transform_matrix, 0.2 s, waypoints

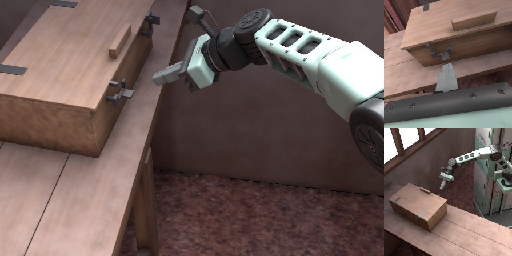R 321 -801 1017, 55 -62 -56, -75 -66 0, 0. Camera 716 -174 1609, -43 -57 -70, -80 60 1
matrix: 0.363 -0.752 0.550 0.321 -0.420 -0.659 -0.624 -0.801 0.832 -0.004 -0.555 1.017; gripper: 0.000

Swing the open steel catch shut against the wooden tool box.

matrix: 0.373 -0.746 0.552 0.330 -0.417 -0.666 -0.618 -0.815 0.829 0.001 -0.559 0.991
